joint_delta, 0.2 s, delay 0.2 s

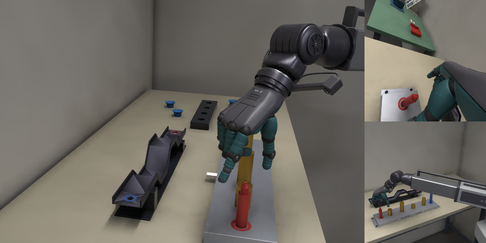R joints -67 95 236 6 -56 -10, 347 776 952, 1 4 -100, 26 97 4, 64, tips 15 -8 122, 16 103 119, 6 38 90, -8 31 78, -18 32 70. Torso joints 593. Base. Camera 122 1294 1214, 54 -78 -32, -81 -58 4

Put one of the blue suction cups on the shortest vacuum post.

R507507498505493493494t500505500i499496501m501498497r500500500l500500501
